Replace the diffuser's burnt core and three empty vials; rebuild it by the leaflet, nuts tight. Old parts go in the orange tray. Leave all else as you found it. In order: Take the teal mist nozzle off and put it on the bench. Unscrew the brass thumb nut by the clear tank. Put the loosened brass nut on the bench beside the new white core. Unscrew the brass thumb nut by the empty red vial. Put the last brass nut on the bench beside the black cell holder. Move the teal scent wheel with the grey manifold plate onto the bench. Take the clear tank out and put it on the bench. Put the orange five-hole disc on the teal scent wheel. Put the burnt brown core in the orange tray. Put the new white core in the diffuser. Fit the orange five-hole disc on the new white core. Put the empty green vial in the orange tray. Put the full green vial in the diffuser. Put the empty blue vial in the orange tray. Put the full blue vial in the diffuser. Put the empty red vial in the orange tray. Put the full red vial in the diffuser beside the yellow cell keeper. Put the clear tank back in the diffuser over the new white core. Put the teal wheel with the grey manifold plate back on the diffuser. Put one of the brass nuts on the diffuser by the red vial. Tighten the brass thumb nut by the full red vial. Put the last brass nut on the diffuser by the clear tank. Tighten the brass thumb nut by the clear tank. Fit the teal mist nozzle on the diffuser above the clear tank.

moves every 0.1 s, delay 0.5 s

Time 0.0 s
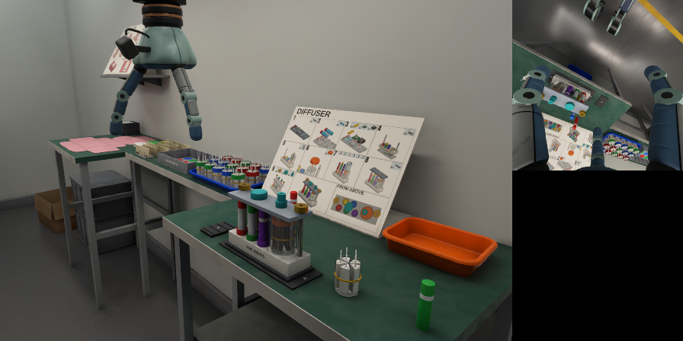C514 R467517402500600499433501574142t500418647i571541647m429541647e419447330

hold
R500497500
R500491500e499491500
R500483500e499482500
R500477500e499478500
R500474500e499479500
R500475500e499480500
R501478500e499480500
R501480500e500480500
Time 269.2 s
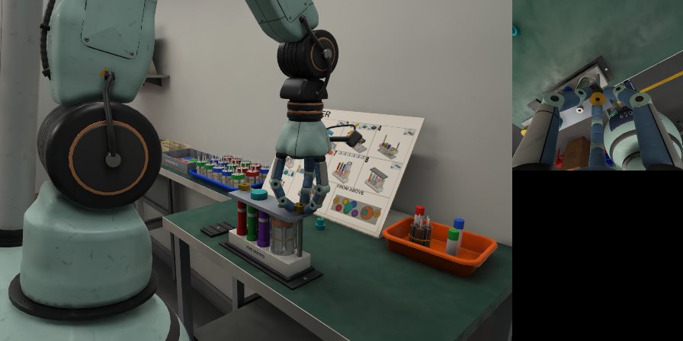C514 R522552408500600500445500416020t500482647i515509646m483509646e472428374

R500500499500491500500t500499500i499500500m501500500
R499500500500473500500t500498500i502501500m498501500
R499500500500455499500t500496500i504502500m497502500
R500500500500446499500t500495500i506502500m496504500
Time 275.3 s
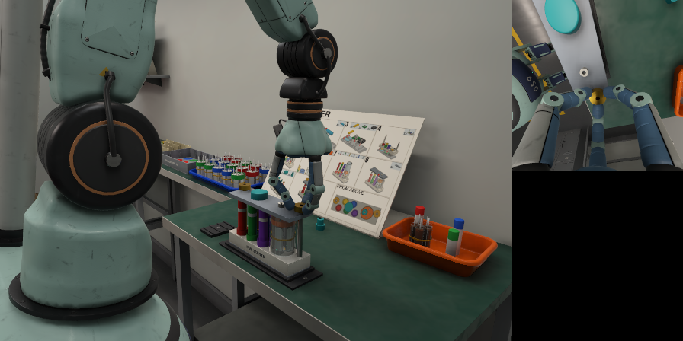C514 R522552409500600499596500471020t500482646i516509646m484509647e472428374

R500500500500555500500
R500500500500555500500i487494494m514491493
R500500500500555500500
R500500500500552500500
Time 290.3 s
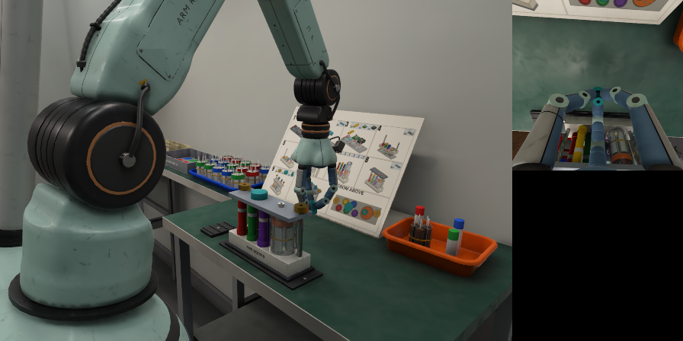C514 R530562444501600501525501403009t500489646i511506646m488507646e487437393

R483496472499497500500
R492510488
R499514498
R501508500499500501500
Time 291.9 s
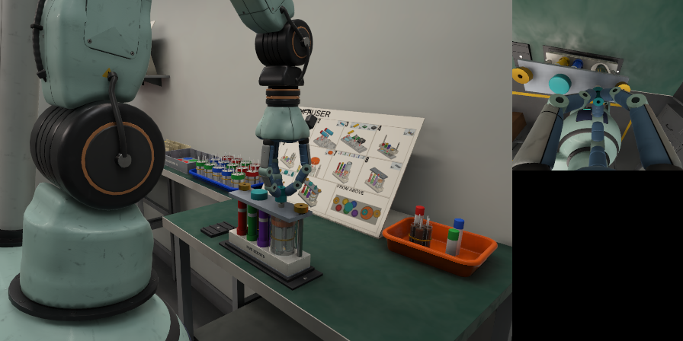C514 R513548416501600495534495406009t500489646i511507646m488507646e469427372

R500508500
R500510500
R500510500
R500500500
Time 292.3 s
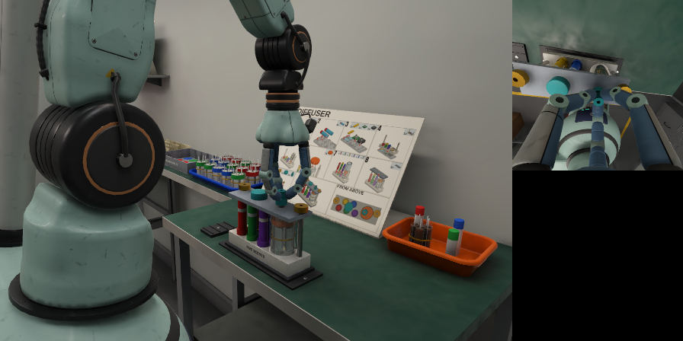C514 R514549416501600494534494406009t500489646i511507646m488507646e470427373

hold
hold
hold
hold
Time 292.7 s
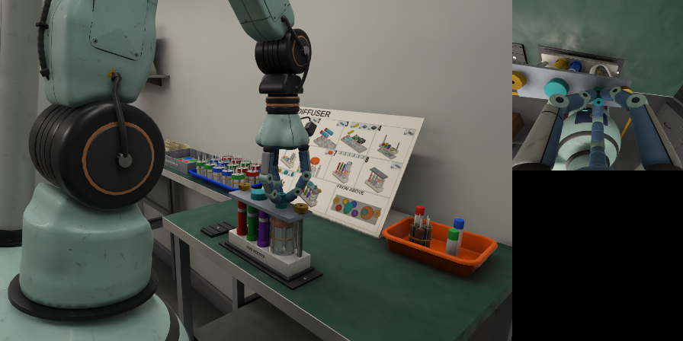C514 R514551416501600494534494406009t500489646i511507645m488507646e471427374

hold
R499500500
R499499500
hold
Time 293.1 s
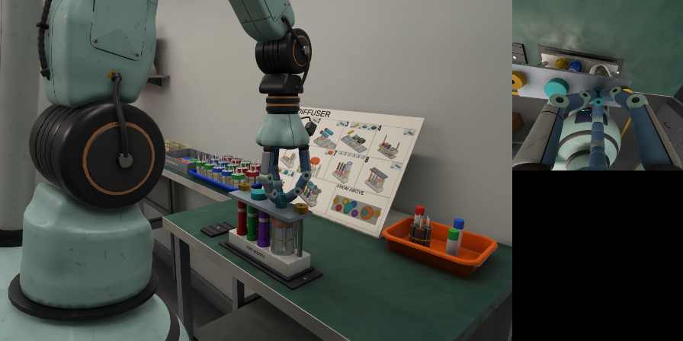C514 R513551416501600494534494406009t500489646i511507646m488507646e471427374

R500499500
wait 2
Rt500508496i490494494m511493494
R500498500t500499500i499500500m501500500
Rt500498500i502501500m498501500
Rt500496500i503502500m497502500
Rt500489500i509505500m491505500
Rt500476500i520512500m481511500
Rt500474500i522513500m479512500
hold
Ri509505500
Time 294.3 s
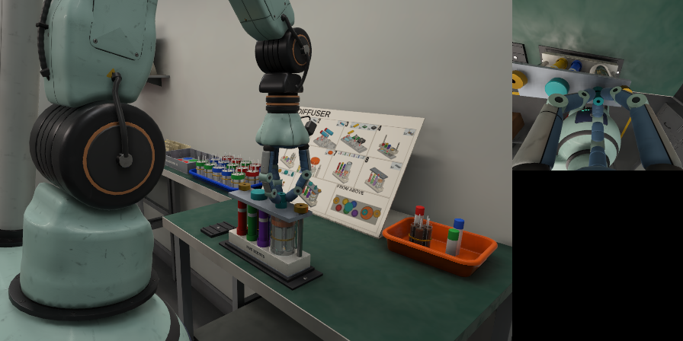C514 R514550416501600494534494406013t500487646i513508646m486508647e471427374

Rt500497500
hold
hold
R500495500
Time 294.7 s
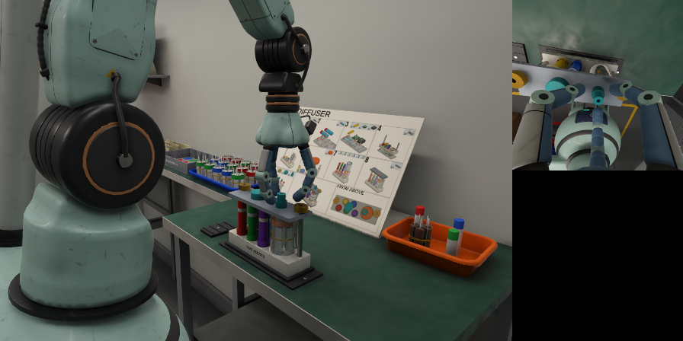C514 R513550416501600494534494406058t500462646i532518646m468519647e470427374

R500486500
R499475499
R497465498
R495458496
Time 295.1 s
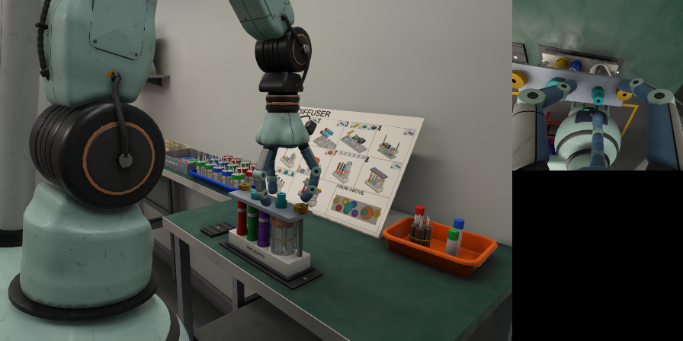C514 R514550416501600494534494406069t500457646i537522646m463522647e471427374

R491457492
R487459488
R484463485
R485469486
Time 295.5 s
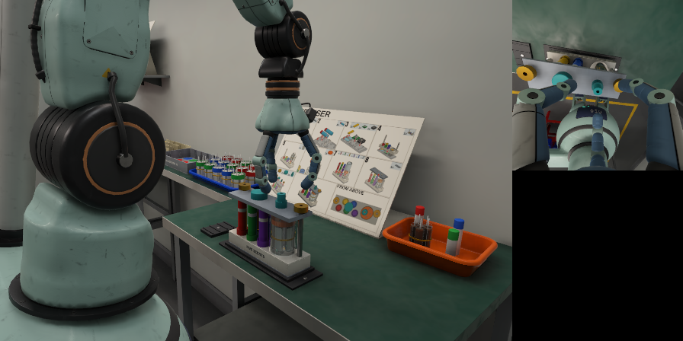C514 R513540416501600494534494406070t500457646i537522646m463522647e465426367

R488478489
R493488494
R497495498
hold
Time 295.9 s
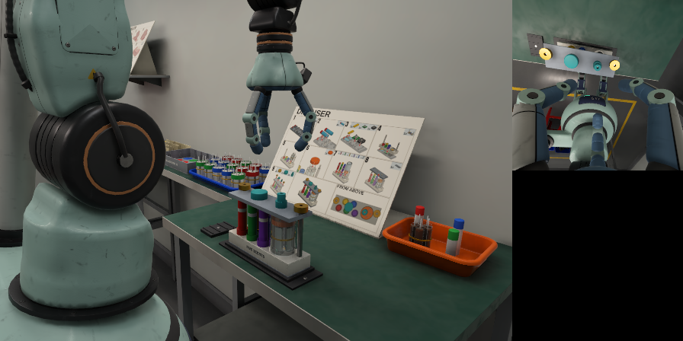C514 R508522410501600495534495406070t500457646i537522646m463522647e453425355

hold
hold
hold
hold
